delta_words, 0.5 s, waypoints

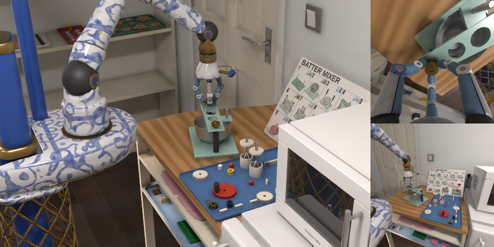R 52 825 1800, 0 100 -1, -85 0 -53, 26, tips 0 -21 147, 17 10 147, -21 10 147. Base. Camera 1753, -2 45 89, 100 4 0

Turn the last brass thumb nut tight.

R up 1 tipaway 0 open 9t500496500i504502499m498502499 B500500500
